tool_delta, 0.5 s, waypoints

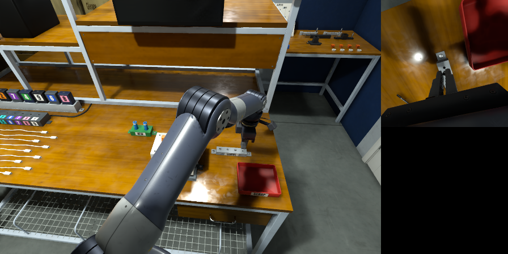R 207 652 581, -1 100 -1, -12 -1 -99, 8. Base. Camera 710, -2 68 73, 100 3 0

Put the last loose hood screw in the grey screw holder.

R501499517500500500492 B500500500
